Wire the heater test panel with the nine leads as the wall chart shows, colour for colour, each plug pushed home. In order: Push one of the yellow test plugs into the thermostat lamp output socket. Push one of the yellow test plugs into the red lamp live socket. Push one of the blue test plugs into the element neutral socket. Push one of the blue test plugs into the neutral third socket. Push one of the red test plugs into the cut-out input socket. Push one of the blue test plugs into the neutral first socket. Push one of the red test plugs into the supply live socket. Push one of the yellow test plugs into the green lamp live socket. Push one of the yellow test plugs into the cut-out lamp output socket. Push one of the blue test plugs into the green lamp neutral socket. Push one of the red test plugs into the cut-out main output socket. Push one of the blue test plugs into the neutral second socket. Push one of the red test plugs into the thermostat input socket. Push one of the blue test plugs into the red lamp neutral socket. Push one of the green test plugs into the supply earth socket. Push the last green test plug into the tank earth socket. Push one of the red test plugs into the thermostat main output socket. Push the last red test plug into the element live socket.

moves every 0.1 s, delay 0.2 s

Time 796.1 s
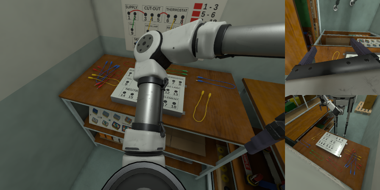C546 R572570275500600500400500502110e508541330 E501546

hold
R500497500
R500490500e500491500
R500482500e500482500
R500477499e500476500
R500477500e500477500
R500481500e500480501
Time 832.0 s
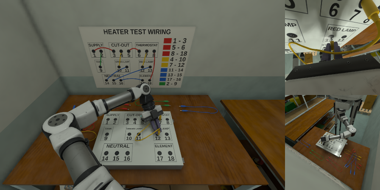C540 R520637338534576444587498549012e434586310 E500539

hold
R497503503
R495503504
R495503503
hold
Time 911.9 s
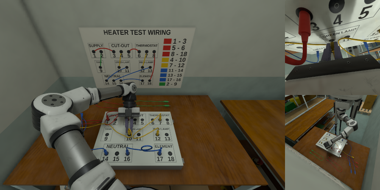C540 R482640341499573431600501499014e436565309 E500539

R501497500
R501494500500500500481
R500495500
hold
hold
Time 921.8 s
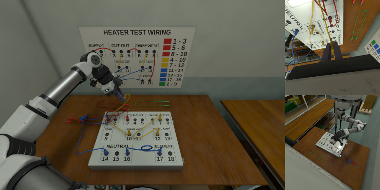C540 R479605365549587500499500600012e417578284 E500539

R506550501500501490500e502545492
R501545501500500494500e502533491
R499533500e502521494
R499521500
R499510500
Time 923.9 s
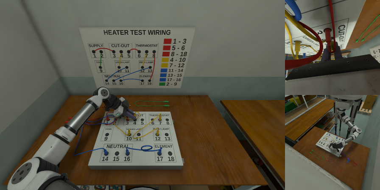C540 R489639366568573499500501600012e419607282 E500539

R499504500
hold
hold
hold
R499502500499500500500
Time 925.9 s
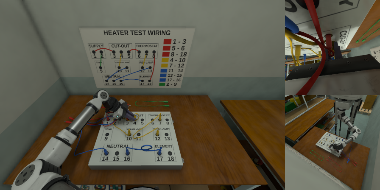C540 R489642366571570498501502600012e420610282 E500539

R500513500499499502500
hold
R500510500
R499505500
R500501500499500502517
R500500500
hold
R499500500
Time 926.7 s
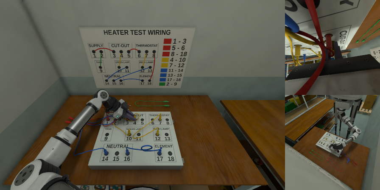C540 R489642365570571497501503600012e420609281 E500539

hold
hold
hold
hold
R492491500501500500500
R484479500502500500500
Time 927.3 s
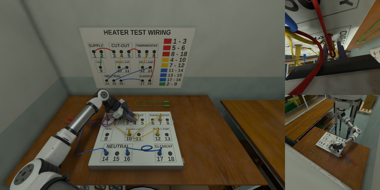C540 R489642365570572497501503600029e420609281 E500539

R480464500502503503500
R484455500501506507500
R487448499501511513500e500454520
R487449498502515518515
R478457496503518520500
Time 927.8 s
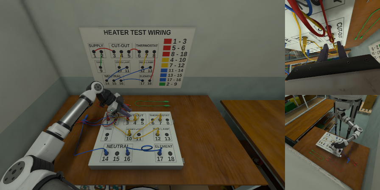C540 R482629365566575496504501600029e418600282 E500539

R467469494504518520500
R458482492506518520500e500456495
R455491492507518520500e498458486
R454495492508517520500e498459481
R455497492509517519500e497467477
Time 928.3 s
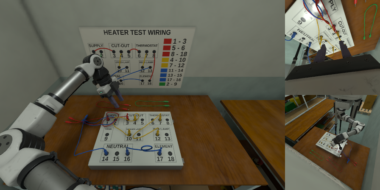C540 R468610363535593487533501594044e419575287 E500539

R455497492511518518500e494478472
R454497492512518517500
R454496492513518516500
R453497492514517516500
R452497492515517515500
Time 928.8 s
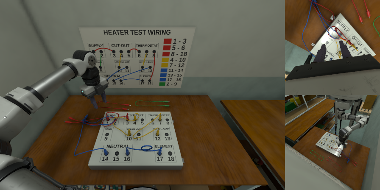C540 R444607359500600499561501579044e416561275 E500539

R452498492515516513500
R457499492513514511500
R463503493511512508500
R474508495508508506500
R485513497506505503500
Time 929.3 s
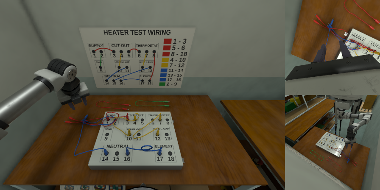C540 R420606355480594526581501558044e412564252 E500539

R494512499
R498509500
hold
hold
hold
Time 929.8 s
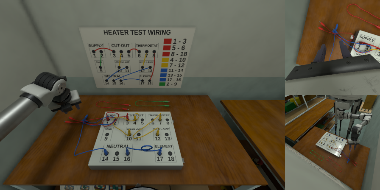C540 R412611353478590536586500551044e410570244 E500539

R496501515501504501500
R491502531501509501500
R488510543502514501500
R487520546503517501500
R489533537504519502500
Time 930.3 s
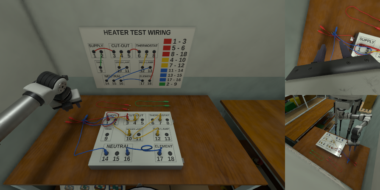C540 R411611360479590538589501546044e410571248 E500539

R493542524504519501500
R497545511503516501500
R499541504503512501500
R500534500502509501500
R500528499501506500500
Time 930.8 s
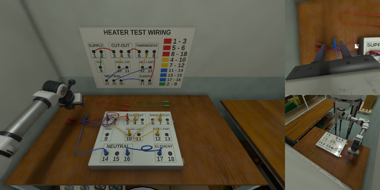C540 R407628375492588547599500516044e410584257 E500539

R500519500501503500500
R500511500
hold
hold
hold
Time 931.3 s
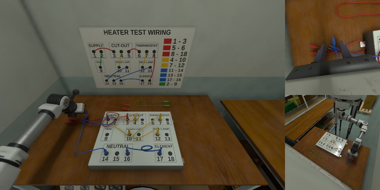C540 R407641375496587550600501507044e410592256 E500539

R499518507499501499479
R499534513497501499500
R500535513
R500521508498500500500
R499511502
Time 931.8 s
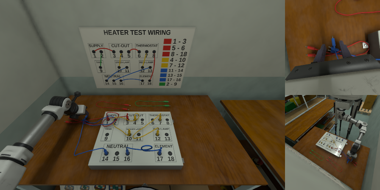C540 R407648378497588548600500506044e411595259 E500539

R500506501
hold
hold
R500500500500500500477
hold
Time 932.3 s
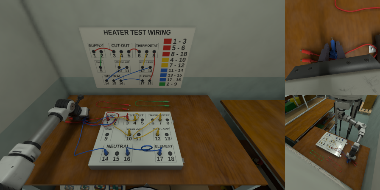C540 R407655380497589546600500506023e412598262 E500539

R500500500
hold
hold
hold
hold
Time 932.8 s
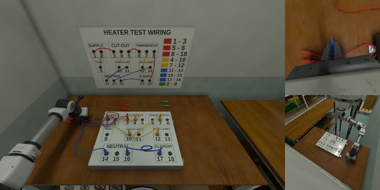C540 R407655380497589546600500506011e412598262 E500539

R500484500
R500467500499500500500
R500451499495501500500
R502443500491503500500
R501438500488504499500
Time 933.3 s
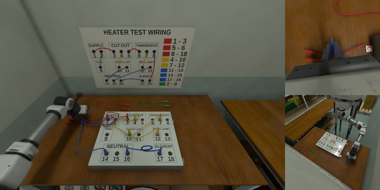C540 R407648380497589546600500506011e411594262 E500539

R503436500486504499500
R508436497485504500500
R517440494485504500500
R532454487484504500500
R546470480484504501500
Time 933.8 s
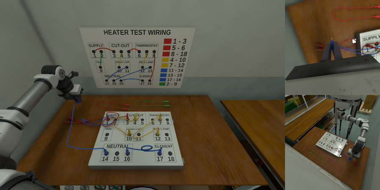C540 R408617379500596527600500500011e414572274 E500539

R556486475483504501500
R560497473483504501500
R561502473483505501500e508493514
R561503472483505501500
R562502472482504501500e515483518
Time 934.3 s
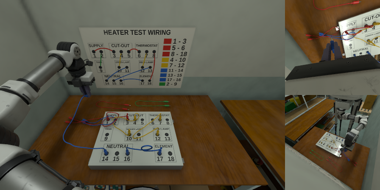C540 R431602369499600499600501493011e419559281 E500539

R562503472482504502500e519478520
R561502473483504502500e519484523
R561503473484504502500e519492526
R561503472484504502500
R560506472484504502500
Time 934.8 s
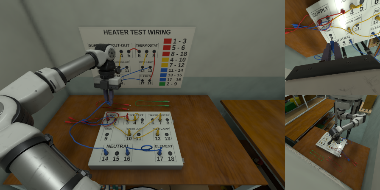C540 R462602355494595470599501484011e427551291 E500539

R555517475485503502500
R548532479486503503500
R532545486487503502500
R517551492489502502500e517517524
R506550497492501501500e513515518
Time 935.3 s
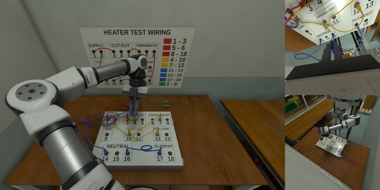C540 R491609342487584447597501477011e438553307 E500539

R502543499496501501500e508515513
R500533500e505510508
R499522501e507498505
R500510501e505494502
R500502500500500500500e503496501
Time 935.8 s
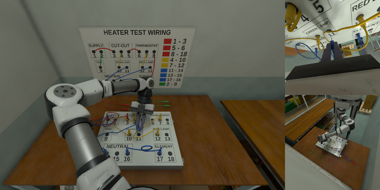C540 R495632340483576437597500475011e444561315 E500539

hold
hold
R500500500
R498501500499500502500
R497503500497500503500
R498504501
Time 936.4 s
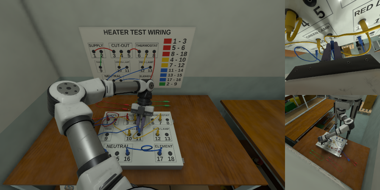C540 R495634340483576437597500475011e445559316 E500539

R499505501
R499505500
R500505499
R500505500
R500505500
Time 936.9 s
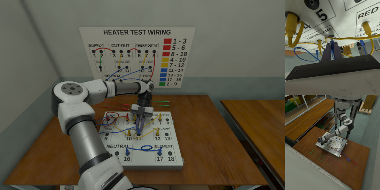C540 R494636340481574435597502474011e446561317 E500539

R500505500
R500505500
hold
hold
hold
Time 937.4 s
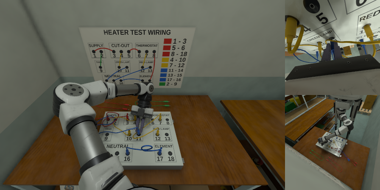C540 R494638340481573435597502474011e446562318 E500539

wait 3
R500501499501500500500
R500503499
R500506500
R500508500
R500510500
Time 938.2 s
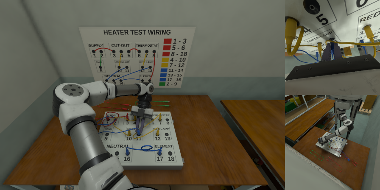C540 R494639340481574435597502474011e446562318 E500539

R500512499
R500513499
R500514499
R500512499
R500514499
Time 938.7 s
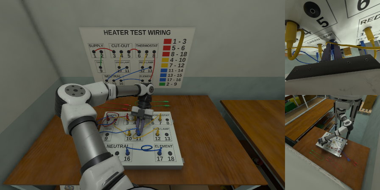C540 R494641341481573435597502474011e447564319 E500539

R500515499
R500501501500500500500
hold
hold
R500500501
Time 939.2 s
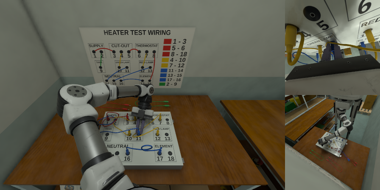C540 R494641341481572434597502474012e447565320 E500539

hold
hold
R500500501500500500518
hold
hold
hold
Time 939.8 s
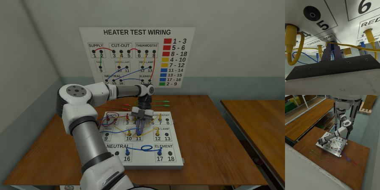C540 R494641341481572434597502474011e447564319 E500539

hold
hold
hold
hold
R502489509500500499500
R504476517
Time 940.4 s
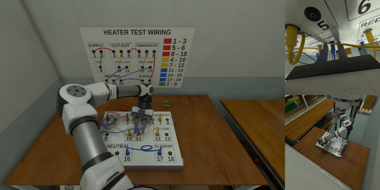C540 R494641341481573434597502474029e447564319 E500539

R505460519503497498500
R503450515507492498500
R493443510513486498500
R480445507517483498515
R461460508519480499500e463476452
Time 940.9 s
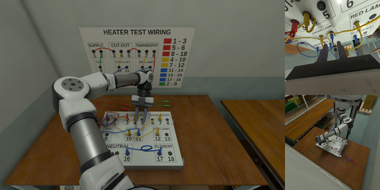C540 R496624348487577438598501482029e448557318 E500539

R446478510519479500500e459491449
R439493512519478501500e458506450
R439498512520479503500e465508452
R441499511520479505500e469512455
R442499511519479507500e475511458
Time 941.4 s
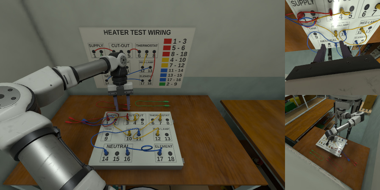C540 R472609353505594467598501519044e431547294 E500539

R442499511519478508500e481508461
R443500511518478510500e483512465
R443499510518479511500e487510469
R444499510517479512500e492502473
R443499510516479514500e497495478
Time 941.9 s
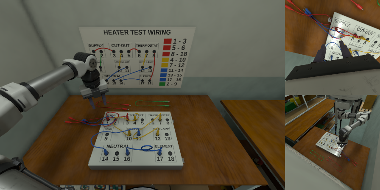C540 R442609359497600502584501555044e418553273 E500539

R442499510514478515500e498496484
R441500510513478516500e496507491
R441502510512479517500e496510498
R440509510511479518500e498508504
R443516510510479519500
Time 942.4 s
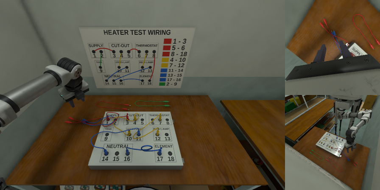C540 R412608364467592521557501582044e415554263 E500539

R458531507507480518500
R475542505505483516500
R489544502504486513500
R496539501503489511500
R500531500501492508500
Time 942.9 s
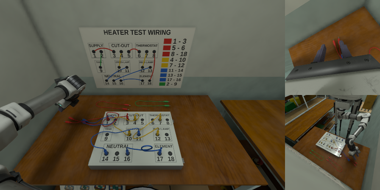C540 R390622367435575516526501597044e415559269 E500539

R501523500500495505500
R500514500
R500508500
hold
R501501500
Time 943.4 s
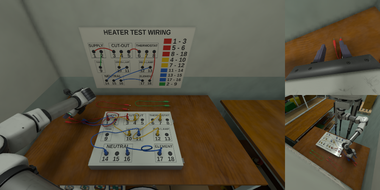C540 R390634367427567511515501599044e415567276 E500539

hold
hold
R494510501501500500479
R488522502501501500500
R481537503
R479544504501501501500
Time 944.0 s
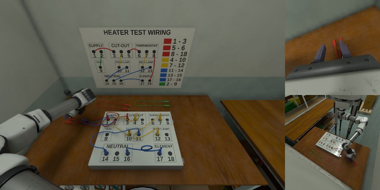C540 R390636368427567511516501599044e415568277 E500539

R484538503501501501500
R491524502
R496511501500501500500
R498506500
hold
